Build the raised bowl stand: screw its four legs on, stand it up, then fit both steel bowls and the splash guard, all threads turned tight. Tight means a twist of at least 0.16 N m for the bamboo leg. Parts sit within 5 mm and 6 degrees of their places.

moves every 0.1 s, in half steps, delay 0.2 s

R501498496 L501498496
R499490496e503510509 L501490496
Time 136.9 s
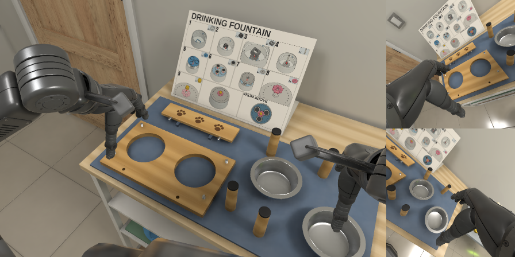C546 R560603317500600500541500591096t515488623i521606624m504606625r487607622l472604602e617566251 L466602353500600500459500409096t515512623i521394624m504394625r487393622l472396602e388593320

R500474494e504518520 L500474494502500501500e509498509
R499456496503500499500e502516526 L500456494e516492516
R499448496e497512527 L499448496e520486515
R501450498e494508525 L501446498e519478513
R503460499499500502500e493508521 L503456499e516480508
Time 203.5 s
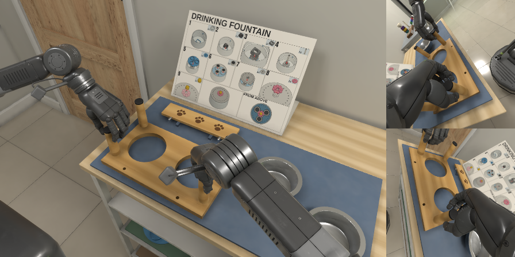C546 R504641349501600499465501594032t513523624i521570625m504569625r487569622l473571609e555602262 L441640388500600499410500543032t515477624i521430625m504431625r488430622l472428609e347610389

R498498499500396500500 L499498496502396501500e504546489
R498498499502388501500i500501500 L499498497500390500500e540570494
R500498500502384501500t500505500i500495500m500496500r500494500l500495500 L498498499500384500500t500495500i500504500m500504500r500506500l501505500
R500498500500384500500e473502601 L498498499500382500500
R498498499500404500500t500504500m500496500r500494500l500495500 L499498497502402501500i500504500m500504500r500506500l500505500e591518524
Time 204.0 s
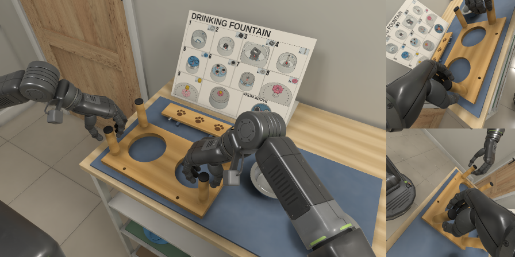C546 R504640350501600500405500530034t515522624i521571625m504571625r487572622l473574609e553604274 L441641388500600500410500456034t515478624i521429625m504429625r488428622l472427609e344617386

R498500499500446500500t500504500i500496500m500496500r500496500l500495500 L499498496502446501500t500497500i500504500m500504500r500504500l500504500e555498518
Rm500496500 L499498497501484503500t500497500i500499500m500504500
R499498496501498498500t500501500i499499500m500500501r500498500 Lt500497500i500499500
R499498496501520498500t501510497i499494498m500499499r500496500l500496500 L499500497499522502500t500499500i500502500m499500500r500503500l500503500
R501500498501566498500t503522493i499488496m500496498l500497500 L501500498499566502500t500490497i499508498m500502499l500503500
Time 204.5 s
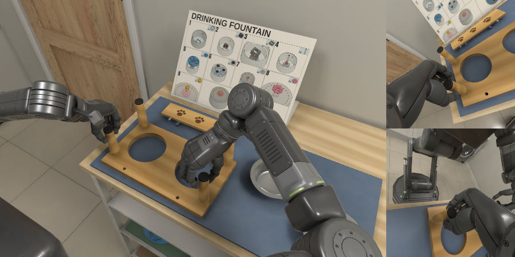C546 R504641350499600500406499467022t515528624i522565626m504564625r487564622l472566609e549605290 L441640388501600500456501410023t516472624i521433625m504435625r488436622l473434609e359621390

R501500498500600500500t504527490i500485495m501494497e527496414 L498500499500598500500t501487496i499510498m500503499
R499498496500608500500t505524491 L498498499501608498500t501485495m501504498
R497498497500608500500t506523492i499484495m500497499r500498500l500498500 L498496499499608497500t501483494i500511497m500505498e447480482
R496498499500606500500t507521493i498485495 L500496500499606497500t501481493i500512496m500506498
R498498499502602501500t507519494i498487496m500498500 L502496501499602497500t501479492i500514495
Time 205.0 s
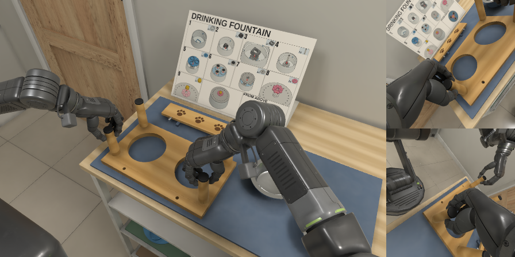C546 R505641350501600500403501524016t512532623i522565625m504560623r487560622l472562609e553604276 L440641388499600500413500450019t516469623i521434625m504436625r488439622l473437609e345616386

R496498499502598501500t507516495i498489497m500500501 L504496499501600498500t502477491
R496498501502596501500t506513497i499491498m500501501 L505496497501596498500i499514496m501507497r500502500l500502500
R496498501502596501500t506511498i499492498m500502501 L503496497500596500500t501478492i499512497m501507498
R496498501500596500500t507509498i499494498 L503496497500598500500t501479493i499511497m501506498
R496498501501598498500t507507499i499496499m500502501 L504496495500600500500t501481493i499510497m501505498e582494527
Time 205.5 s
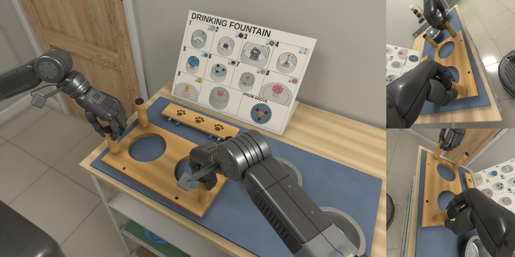C546 R505641349501600499459501591017t512530624i521564625m504560624r487558622l472560609e555601262 L440641389500600500407500536017t516469623i522437625m503437625r488440622l472438609e347615387

R496498501501606498500t506505499i500497499 L504496495500608500500t500484495i499508498m501503499
R497498501503606499500 L504496493500606500500t499486496i499506498e590474526
R497496501503570499500t504506499i500498500m500501500 L504496495500572500500t498488497i499505499m500502500e559470520
R498496499501528498500t501507498m500499499 Lt497490497m500502499
Rt499509498i500496499m500496498 Lt497493498i500504499m500502499
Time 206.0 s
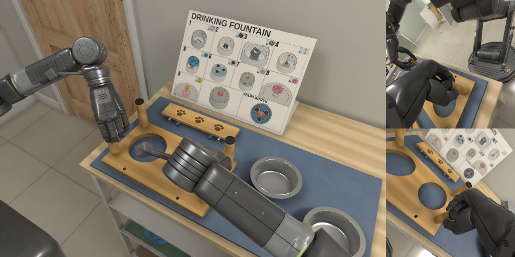C546 R504641349499600500546501589020t516528624i521563625m504563625r487558622l472560609e553605276 L441641388501600499471501596018t517470624i521436625m504437625r488441622l472439609e367614394

Rt499504499i500498499m500497499 Lt496496499i500504499m500502499
Rt498504499i500497499m500495498r500499500l500499500 Lt497495499i500503499
hold
Rt498505499
hold
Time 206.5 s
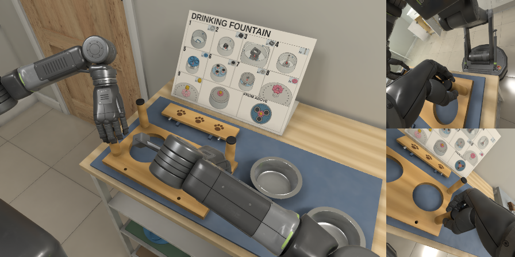C546 R504641350500600500557500582018t517530624i521561625m504565626r487558622l472560609e552606281 L441641388500600499483501599020t515471624i521436626m504436625r488441622l472439609e370611395

hold
Rt499503499i500499499m501497499 L501496498t499497499i500502499m500501499
R501496498500492500500t500500499i500501500m500499500 L501494498500494500500t501500500i500501500m500501500
R501496498498454499500t500499500m500501500r500501500l500501500 L499494497500454500500t500501500i500499500m500499500r500499500l500499500
R501498498500412500500t500498500i500502500m500502500r500502500l500502500 L499496497500412500500t500502500i500498500m500498500r500498500l500498500
R501498496500396500500t500498500i500503500m500503500r500503500l500503500 L496498499500394500500t500502500i500497500m500497500r500497500l500497500
R501496496502398501500t499498500i500503500m500504500r500504500l500504500e512470426 L498498499500398500500t500503500i500497500m500497500r500496500l500496500
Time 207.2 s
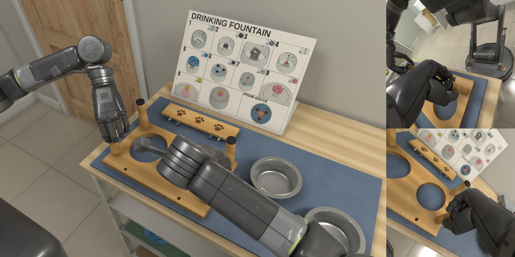C546 R504641350500600499538501593020t517528624i521562625m503565625r487558622l472560609e553605277 L441640388500600500463500593022t515472624i521434626m503436625r488441622l472439609e367611395

R501498498501402503500t498495500i500507501m500505500r500509500l500509500 L498500499500402500500t500505500i500495500m500494500r500491500l500490500
R502498501501404503500r500509500l500510500 L500500500500406500500r500491500l500490500e432482477
R502498501501404503500i500505500r500509500l500508500 L498500499500406500500r500493500
R503496499502402501500 L498498499500402500500
R501498498502398501500l500502500 L499500496500400500500m501500500e485524487
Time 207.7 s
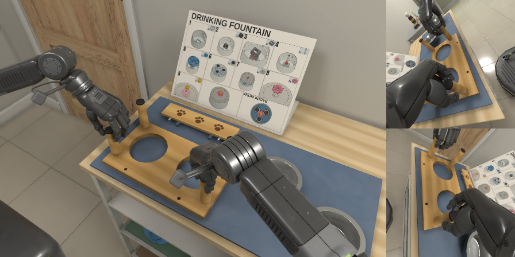C546 R505640349501600499452501588033t516523624i521569625m503571626r487568622l472571609e555600262 L441640389500600500404500530034t515477624i521429626m503429625r488430622l472428609e346610389

R498498499502394501500 L499498496501396498500e520564490
R498498499500388500500t499502500m500498500r500498500l500498500 L501498498501388498500t500498500i500502500m500502500r500502500l500502500e553572499
R499498497500384500500t500505500i500496500m500494500r500494500l500495500 L499498502500382500500t500495500i500505500m500505500r500506500l500505500
R501496498500384500500t500505500l500495500 L500496500500384500500i500505500m500505500l500505500e602530523
R501500498500420500500t500505500m500494499r500494500l500495500 L501498498502420501500t500496500i500506500m500505500r500506500l500505500e577508522
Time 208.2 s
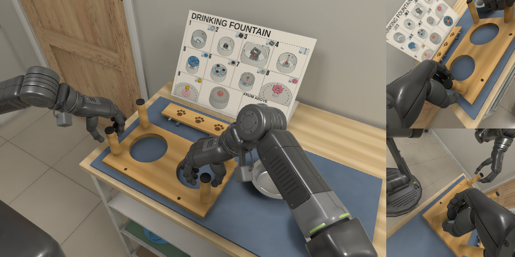C546 R505640349501600500401501512033t515523624i521571625m504570626r487571622l472572609e554603275 L441640388501600500420501440033t515477624i521429626m504429625r488430622l472427609e346618386

R498500499500464500500t500499500i500496500m500496500l500496500 L499498497502464501500t500496500i500505500m500505500l500504500
Lt500499500i500502500m500501500e508488507
R497500497501504498500t499500500i500499500m501500500 L497500497499502502500t501488497i499506498m500502499r500504500l500505500
R499498497501538498500t501512497i500497499m501498499 L498500499499538502500t502478492i499513495m500504497
R501498498498582499500t502525492i499491497m500495497 L500500500499582502500t502476491i499515495m500506498
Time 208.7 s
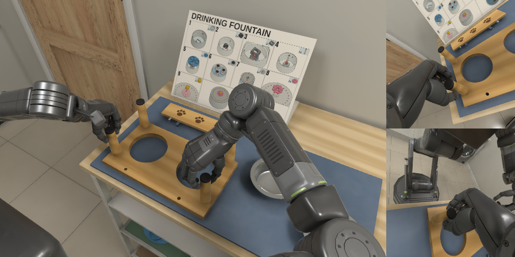C546 R505641349499600501406500466024t515525624i521564625m504563626r487564622l472566609e549604289 L441640388501600501456501410022t515472624i522434626m504436625r488437622l472434609e360621390

R499498496498608499500t504534487i499485495m500492497r500497500l500497500e527492406 L498498499500608500500i499516495
R497498497500614500500t505529489 L499498497500614500500r500501500l500501500
R496496499503610499500t506527490i499483494m500496499r500496500l501496500 L501498498499610497500t503480493e454460491
R496498499502606501500t506524492i499486496 L501498498499606497500t503482494i500514496
R496498501502602501500t506516495i499489497m500501501 L500498500499602497500t503484495i500512497m501503499
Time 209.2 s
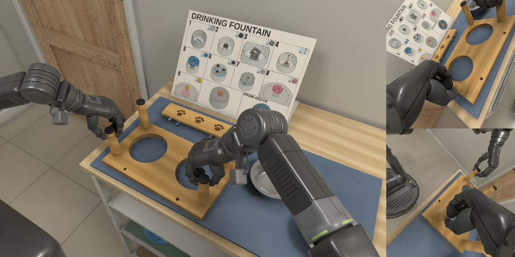C546 R505641349501600499409501542013t512533623i521565625m504557623r487561622l472563609e554603273 L441641388499600500406499467018t514468623i520434625m504438625r488440622l472438609e344614386

R496498499502598501500t500485505i501507503m500508503r500504500l500504500 L501498498500598500500t501487496i500510497m501502499
R498496499502596501500 L501498498500596500500t501489497i500509498m500501500
R499498497500582500500 L501498498500582500500t501491498
R498498499500546500500t500493502 L501496498500546500500t500493498i500508498m500501500
L499498497t500494498i499507498m501500500
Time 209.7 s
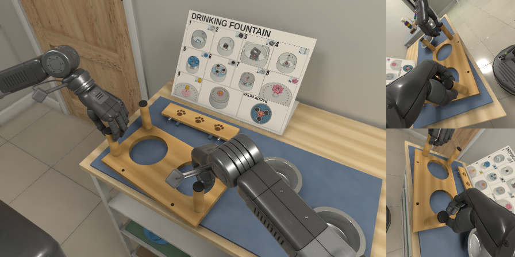C546 R505641349500600500474500597013t514534623i521562625m504562625r487563622l473565609e555600261 L441641389500600499414500551019t515469624i521434626m504438625r488441622l472439609e348612389

Rt502498501 Li499506498m500499500
R499498497500500500500 L499498497500500500500t500494499i500505499
Rt503500500 Lt501493499
Rt503500500m500501500r500501500l500501500 Lt501491498i500506498m500501499
R498498499t502493499i500506500m500506500r500506500l500506500 Lt501494499i500504499
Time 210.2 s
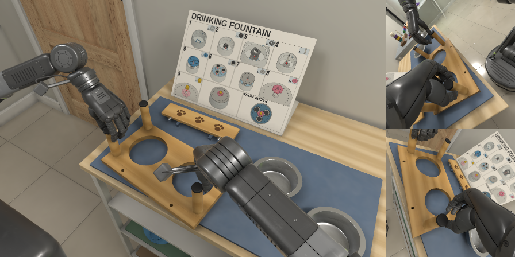C546 R505641349500600500486500599019t514529625i521563625m504563625r487563622l473565609e555600262 L442641388500600499421500562020t515471624i521435626m504437625r488441622l472439609e353613391

R498496499t502486499i500512500m500512500r500509500l500511500
Rt502482499i500513500m500513500r500510500l500513500 Lm500500501
R499494497t502485499r500509500 Lt501492498i499506499
R499488497500490500500 Lm500501500
R501482498500476500500t499500500 Lt501495499i499504499m500500499
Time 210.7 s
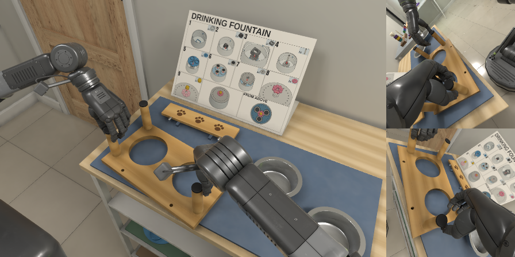C546 R505640349500600500486500599046t516515624i521575625m504576625r487574622l472578609e555600262 L442641389500600499421500562020t515471624i522435626m504437625r488441622l472439609e353613391

R501478498502466501500t498505501
R499478497502464501500t498506501
R497478495500464500500 Lt500496499m500500501
R496478494500464500500t500502500 Lt500495499i500504499
R496480494500464500500t500501500
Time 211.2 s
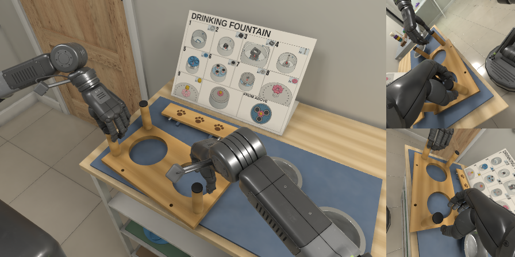C546 R505636349500600500463500593048t515515624i521577625m504578625r487578622l472580609e556599261 L442641388500600499421500562020t515471624i521435626m504437624r488441622l472439609e353613391

R496482492500464500500 Lt501495499
R494482492500464500500 Lt501496499i500503499
R495484490500464500500
R494484487500464500500
R492484487500464500500
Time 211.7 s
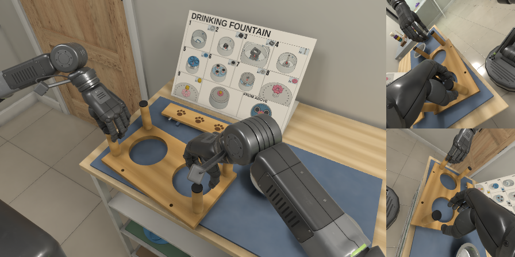C546 R504631348500600500435500576047t515516624i521577625m504578625r487578622l473580609e556598263 L442641388500600499421500562021t515471624i521435626m504437625r488441622l472439609e353613391

R492486487500464500500e500494513
R491488484500464500500 Lt500495499
R491490482500464500500
R489490482500464500500
R492492485500474500500
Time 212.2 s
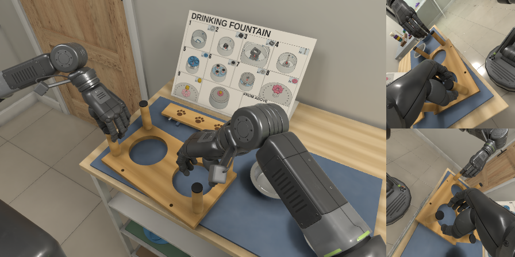C546 R502628344500600500414500551047t515516624i521577625m504578625r487578622l473580609e555597266 L442641388500600499421500562021t515471624i521435626m504437625r488441622l472439609e353613391

hold
R499498497500498500500
hold
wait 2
R499530497t500503500i500497500m500497500r500497500l500497500 Lt500497500i500502500
R497560495t500508500i500496500m500498500 L499496497503494499500t500499500i500501500
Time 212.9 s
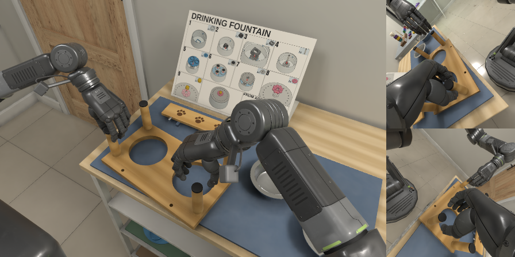C546 R501627342500600500407500538047t515516624i521577625m504578625r487578622l472580609e555598268 L442641389500600499421500562020t515471624i521435626m504437625r488441622l472439609e353613391

R498568493t500502500i500498500l500499500 L498496499503460499500t500501500i500499500m500499500r500499500l500499500
R499550496t500506500i500497500m500498500r500496500l500496500 L498496499502424501500t500501500i500498500m500498500r500498500l500498500
R499526497t501515497i499491499m500494499 L497498497500406500500t500502500i500498500m500497500r500497500l500497500
R498506499500494500500t500502500i500498500m500496500 L497498497500402500500t500503500i500498500m500497500r500497500l500497500
R498498499500460500500t501508498i500494499m500497500 L499498497500400500500t500505500i500495500m500493500r500492500l500492500
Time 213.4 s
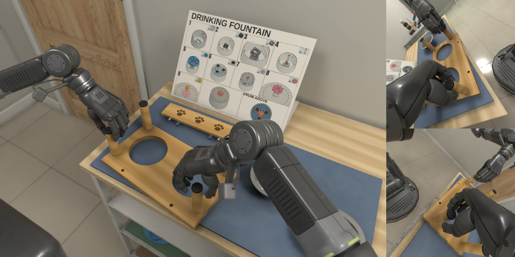C546 R501639342500600500407500538039t515521624i521574625m504575625r487574622l472577609e555603266 L442640389500600501408499539023t515472625i521433626m504436625r488440622l472438609e347612389

R500496500500422500500t499493501i500503500m500500501e490506568 L501498498500400500500i500496500r500491500l500490500
R500498500500404500500 L500500500501402498500m500496500r500492500
R497498501500406500500 L498498499501400498500t501494500i500506500m500504500r500504500l501505500
R498498499500438500500 L498496499500400500500t501493500i500507499r500506500l501505500
Rt500503500i500499500m500497499r500496500l500497500 L501496498500406500500t500493500i500508499m500505500r500506500l500505500
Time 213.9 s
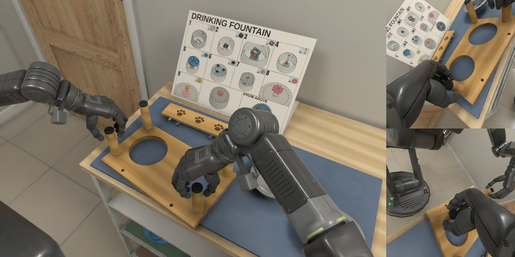C546 R501641342500600500400500493032t515524624i521570625m504571625r487572622l472574609e553604277 L441640388499600500412499453034t514477625i521428626m504429625r488430622l472427609e344612387

Rt500505500i500496500m500494499r500494500l500495500 L501498496502440501500t500499500i500502500m501500500r500504500l500504500
Rt500505500m500495500r500494500l500495500 Lt502487496i499507498m500502499r500504500l500505500
Rt500504500i500496500m500496500r500495500l500495500 L499500497499496502500t503475491i499513496m500505498
R498498499500508500500t500504500i500497500m500497500l500496500 L498500499499508502500t503479492i499512496
R498500499500544500500t500501500i500496500e513492462 L499500502499546502500t502489497i500509498m500502500r500501500l500501500
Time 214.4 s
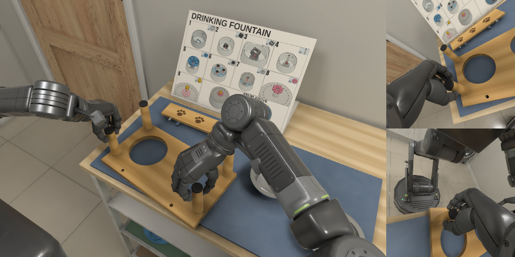C546 R501641342500600500406500467026t515526624i521568625m504566625r487566622l472569609e551605284 L441640388500600501455501411022t515471624i521435626m504434625r488438622l472435609e359617391

R498500499500582500500t500502499i500501500m500500501r500497500l500497500 L499500502500588500500t502489497i500511497l500501500
R499498497500600500500t501514496i500495499m500497499 L498498499498608499500t502486496
R501498498500602500500t503526491i500489496m500494497 L500498500498610499500t502484495i499512496m500502499e430460483
R500498500500598500500t504529488i500485495m500492496 L502498501499604497500t502484495
R500498500500598500500t504526490i499486495 L502498501499602497500t502482495i499513497m500503499r500501500l500501500
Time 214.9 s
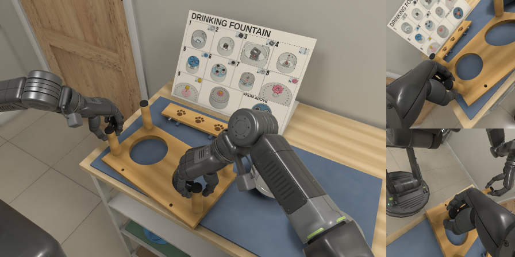C546 R501641342500600500401500514021t515529624i521565625m504564626r487561622l472564609e554604272 L441640388499600500417499444019t515469624i521435626m504436625r488440622l472438609e346613388

R498498499502594501500i498485495m501492497r500499500l500498500 L502498501499600497500
R499496502502592501500t503523491 L502498501501598498500t502483494
R499496502500584500500t502516494i499490497m501495498l500499500 L502498501501590498500t502488497i500509498m500501500
R499496502500554500500t501505499i500497500m500498500l500501500 L503498499500556500500t500496499i500502499
R498496499500512500500t501500500i501501500m499501500r500501500l500502500 L501496498500514500500t500501500i500499500m500499500r500499500l500499500
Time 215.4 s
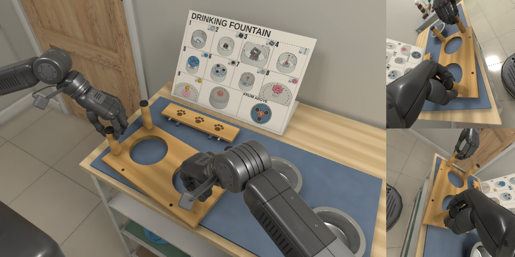C546 R501641342500600500445500584018t515532623i521565625m504564625r487560622l472562609e555601256 L441640389500600500405500530018t515469624i521435626m504437624r488441622l472439609e345609389

R498496499500462500500t501500500i501502500r500503500l500503500 L499498497500460500500t499501500i500498500m500498500r500498500l500498500
R498496499500424500500t501499500i500502500m500502500r500504500l500503500 L496498499502420501500t499501500i500498500m500497500r500497500l500497500
R498496499500408500500i500502500m500503500r500504500l500504500 L496498499501402503500t500501500i500497500m500497500r500496500l500496500
R500498500500404500500t499495500i500505500m500505500r500507500l500507500 L497498497500400500500t500506499i500495499m500494500r500492500l500492500e477506486
R500498500499402502500t499494500i500503500m500505500r500508500l500508500 L499500497500398500500r500491500l500490500e505538491
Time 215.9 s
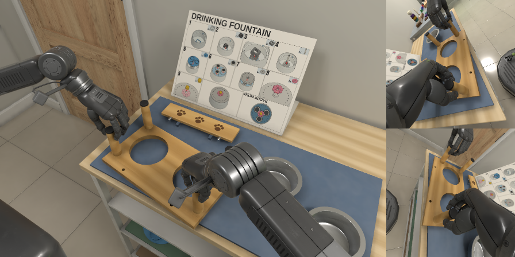C546 R501641342500600500442500582022t516529624i522567625m503565625r487563622l472565609e555601257 L442640389500600500403500526023t515472625i521433626m504435625r488439622l472437609e345609388

R500498500499400502500t499494500m501503500 L499500497500394500500t500504500i500498500r500493500l500493500
R500498500500396500500t500505500i499496500m501495500r500495500l500495500 L500498500500388500500t500495501i500505500m501504501r500505500l500505500
R500498500500392500500t500505500m501495500r500494500l501495500 L500496500500386500500t500495501i500505500m501504501r500506500l500505500
R500498500500410500500i500496500m500495500r500494499l501495500 L499498497502404501500t500494500i500506500m500504500r500506499l500505500
R498500499500452500500t500499500i500496500m500497500l500497500 L499498497502446501500i500502500m500501500l500502500
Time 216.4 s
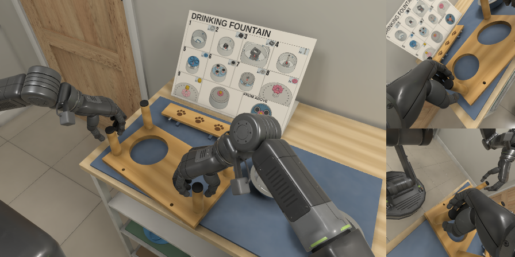C546 R501640342500600500400500507031t515524624i521570625m504569625r487570622l472572609e553604274 L441640389500600500421499438031t515476624i521430626m504430625r488430622l472429609e348615388

R499502497501486498500t501500500i500501500m500501500r500497500l500496500 Lt501487496i499507498m500504498r500504500l500504500
Rt501508498i500498499m500499499r500497500l500496500 Lt503475491i499512496m500507498
R499498497501520498500t502521494i499491497m500495498r500500501l500499500 L499500497499522502500t504470487i499516494m500508497r500502500
R498498499500560500500t503531488i499485495m500492497r500498500l500498500e518492447 L500500500499564502500t504473489i499517494
R498498499500594500500t503530488i499484495m500492498 L500498500500600500500t503475490r500501500l500501500
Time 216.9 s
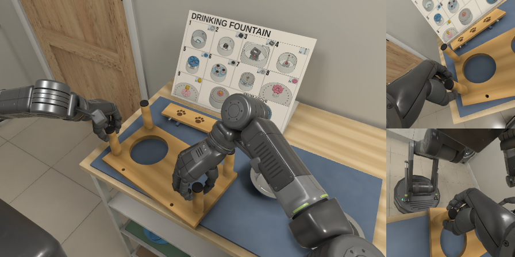C546 R501641342500600500406500467023t515527624i521566625m504565625r487562622l472564609e551605284 L441640388500600500456500410018t515469624i521434625m504437624r488438622l472436609e360619390

R498498499500604500500i499483495 L500498500500610500500t503476491
R498498499500604500500 L500498500499610497500t503479493i500515496m501504499e446466486
R500498500500600500500t503526490i500485495 L502498501499606497500t503481494i500513497
R499498502502596501500t502522492i500488496m501495498 L502498501499602497500t503483495i500512497m500503499
R499500502500596500500t502518494i499490497m501496498 L503498499500602500500t503486495i500510497m500503499
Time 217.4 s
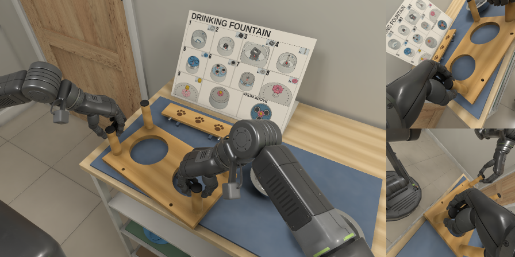C546 R501641342500600499408501539017t515531624i521565625m504563625r487561622l472562609e555603266 L441641389499600500405499468017t514468624i521434625m504437624r488440622l472437609e343613387

R499498502500594500500t501514496i499493498m500497499 L503498499500602500500t502489497i500508498m500502500
R499498502502568501500t501511497i499494499m500498499 L503498497499574497500t502490497m500501500
R499498502502532501500 L501498496499534497500i499508498
Lt501490497i499507498
hold
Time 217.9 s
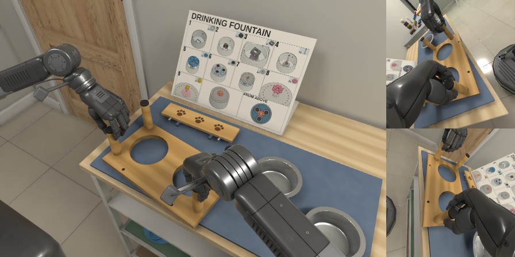C546 R501641342500600500463500593019t514530624i521564625m504563625r487561622l472562609e555601256 L442640390500600500413500549019t515469624i522434625m504437625r488440622l472437609e350613390

R500498500t503510497i500495498 Li500506498
Rt501505499i500498499m500499500 L499498497t500495499i500503499
R500498500498500499500t500499500i500501500m500501500 L499496497501500503500t501500500i500499500m500499500
Rr500501500l500501500 L499498496t500501500i500499500r500499500l500499500
R500500500499500497500t500499500i500502500m500502500r500502500l500502500 L499500496501500503500t500502500i500498500m500498500r500498500l500498500
R499500497499474497500t500498500i500502500m500503500r500503500l500503500 L499502496501474503500t500502500i500498500m500497500r500497500l500497500
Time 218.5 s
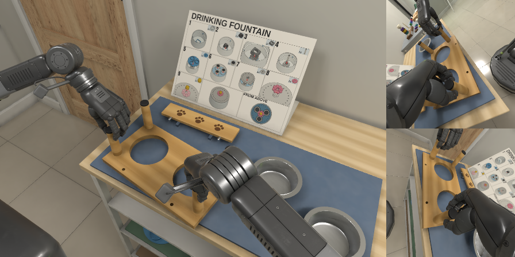C546 R501640342500600500466500594021t514528624i521565625m504564625r487561622l472562609e555601256 L442640389500600500415500552021t515471624i521434625m504437625r488440622l472437609e351613390

R499500497498436499500t500496500i500504500m500504500r500505500l500505500 L499500497501438503500t500503500i500496500m500496500r500495500l500495500
R500498500497422503500t501493500i500507500m500507500r500510500l501510500 L497500497500412500500t500508500i500494500m500492500r500488500l500489500
R499498502491444509500m500506500r500510500l500510500 L497498497501404498500r500490500
R501498504482466515500 L499498497501404498500t500504500i500498500m500495501r500493500e488522485
R503498505475476517500m500502500 L500496500491426495500e501540485
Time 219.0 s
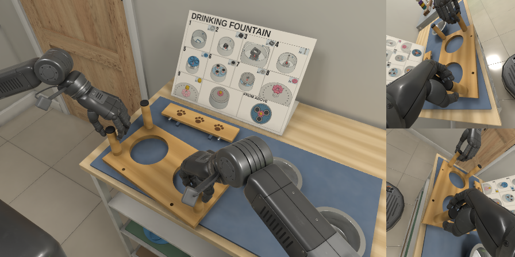C546 R501641342499600498432501574033t514522624i521571625m504570625r487569622l473571610e555601259 L442641389499600500400499510034t515478624i521428625m504430625r488430622l472428609e345612388

R503498505473478518500 L499498504480454489500
R501500504473478518500 L494500504475470485500
R501500504473478518500 L494500504475476485500
R501500504473478518500 L496500501475476485500
R501500504470478520500 L495500503475476485500
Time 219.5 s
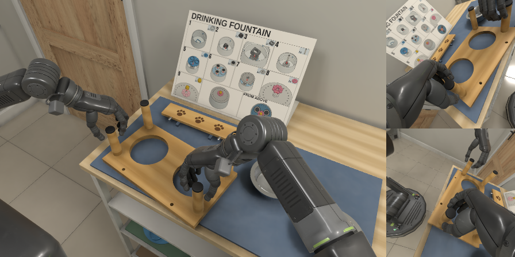C546 R501641343486596474417503556038t515520624i521573625m504573625r487574622l472576609e554604271 L442641389508599487409502459038t515480624i521427625m504427626r487426622l472425609e341617384

R501502504471478518500 L496500501477476486500
R501502503473478518500 L496500501478476484500
R500500500484486511500 L496500501476476484500
L494500500475476485500
R499498497498500499500 L496500499475476485500
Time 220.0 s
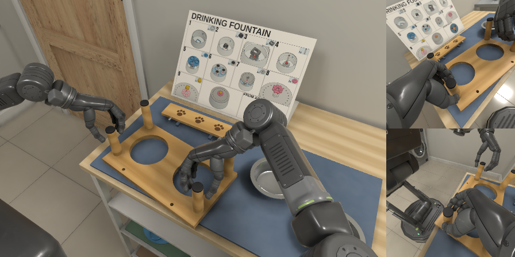C546 R501641343479583448408500539038t515520624i521573625m504573625r487574622l472576609e550608286 L442641389526592470420503440038t515480624i521427625m504427626r487426622l472425609e334618380

L496500499477478486500
R501498498500500500500 L498500499486484491500
hold
hold
hold
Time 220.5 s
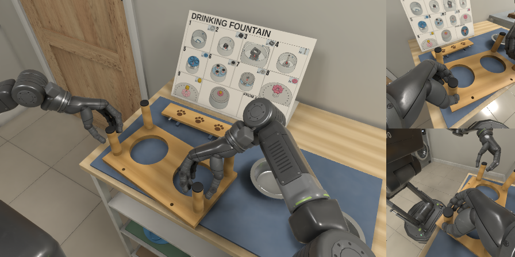C546 R501641343479582447407500538038t515520624i521573625m504573625r487574622l472576609e549608287 L441641389541582461432499427038t515480624i521427625m504427626r487426622l472425609e329618375

hold
R501500498t500502500i500499500m500499500r500498500l500498500 L501498498501500498500t500497500i500502500m500503500r500503500l501502500
R501502498t500508500i500493500m500493500r500492500l500493500 L500500500t500491500i500508500m500508500r500508500l501508500
R501502496t500512500i500489500m500489500r500488500l500489500 L500502500501500498500t500487500i500512500m500513500r500512500l500512500
Rt500511500i500489500m500489500r500488500l500488500 Lt500488500i500512500m500512500r500512500l500512500
Rt500502500i500499500m501500500r500496500l500496500 Lt501494498i499502499m500501499r500505500l500504500
Rt502513496i499495498m501500499 Lt502481493i499507496m501501497
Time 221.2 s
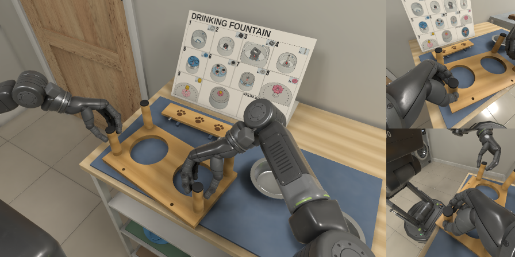C546 R501641343479582447407500538025t515527624i521567625m504567625r487566622l472569610e549609287 L441641390542582461432500427024t515473625i521434626m504434626r487434622l472432609e328618375

Rt503525490i499489495m500496497 Lt504470487i499513494m501505496
Rt504530487i499484494m500493497 Lt504470487i499516494m501507497
R498498499t503527488 Lt504471488i499519494m500510497r500501500l500502500
R498498499500504500500t503529488i499481494m501490497r500498500l500497500 L501498498500502500500m500511496
R501498498500516500500 L501498498500516500500
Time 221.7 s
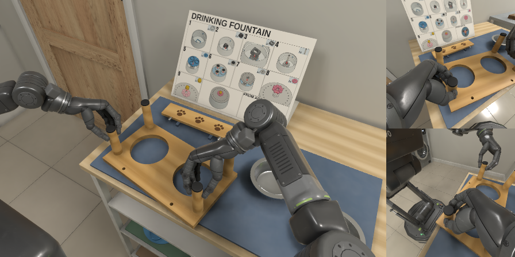C546 R502642343479582447407500538019t515532623i521566625m504565624r487562622l472565610e549609287 L441642390542582461432500427018t514468623i521435625m504435625r487439622l472436609e328618375

R503498499500532500500m500490497 L503498499498532499500
R503498497502540501500 L504498499500540500500
R504498495502542501500e517492442 L504498499500540500500
R504498495500540500500 L504498499500540500500
R503498497500540500500 L504498499500542500500
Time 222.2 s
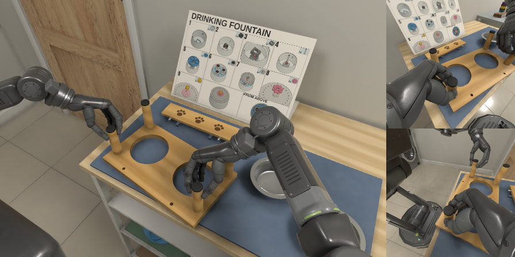C546 R502642343469582452416500554018t515532624i521565625m504565625r487560622l472562610e551609280 L441642390535582454420500440018t514468624i521435625m503436625r487440622l472438609e331619377

R501498496500540500500 L504498499500542500500
R501498496500538500500 L504498499500538500500
R501498496500526500500 L503498497500524500500
hold
hold
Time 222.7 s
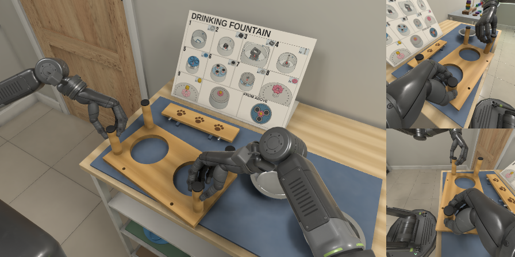C546 R502642343454582466440500580018t514531624i521565625m504565625r487560622l472562610e554607265 L442642390516582445404500472018t514469624i521435625m503436625r487440622l472438609e341623382

hold
R499498497500516500500 L503498499500516500500
R499498496500532500500 L503498499500532500500
R502498494500540500500 L504498499500540500500
R502500494500540500500 L504498499500540500500
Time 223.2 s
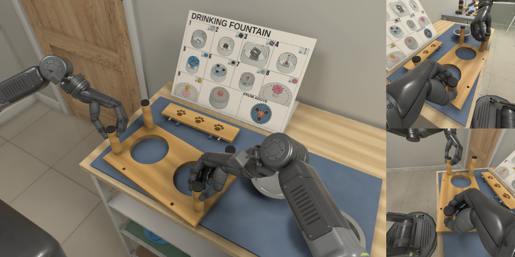C546 R502641343452582470448500585018t514531624i521565625m504565625r487560622l472562610e554606262 L442642390512582443402500480018t514469624i521435625m503436625r487440622l472438609e344623383

R500500494500540500500t506529487 L504498499500540500500m501509497
R500498494500540500500 L504498499502540501500
R498498493500540500500 L505496497502540501500
R497498495500538500500 L503496497499538502500
R497498495500524500500 L501496498499524502500
